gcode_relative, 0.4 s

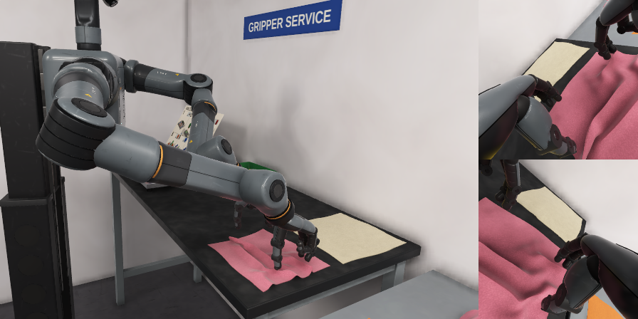R 517 -383 40, 2 2 -100, 94 34 2, 65, tips 16 6 124, 27 87 125, 6 87 125, -13 41 67. L 474 -214 59, 1 -1 -100, -100 -4 -1, 71, tips 17 -3 123, 28 -90 125, 6 -91 125, -13 -40 67. Base. Camera 204 -1085 452, 24 94 -24, 97 -24 4

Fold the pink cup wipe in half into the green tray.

T1 G91 G1 X4.8 Y1.8 Z-5.8 A0.0 B0.0 C0.0 S65.1
T2 G91 G1 X0.1 Y-0.1 Z0.6 A-0.1 B-0.5 C0.0 S71.7
